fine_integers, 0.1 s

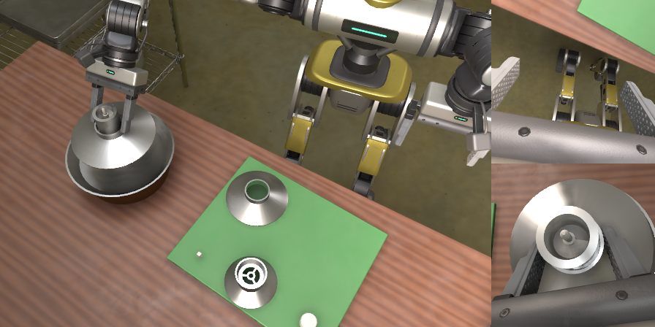R 468 -446 1038, 62 -3 -79, -3 -100 1, 61. L 383 168 1139, 0 0 -100, 0 -100 0, 110. Base. Camera 893 12 1745, -51 -19 -84, -35 94 0
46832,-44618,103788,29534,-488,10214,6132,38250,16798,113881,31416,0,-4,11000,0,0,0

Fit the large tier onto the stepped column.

46836,-44597,103131,29534,-487,10220,5238,38247,16794,113891,31416,1,-2,11000,-2,0,2
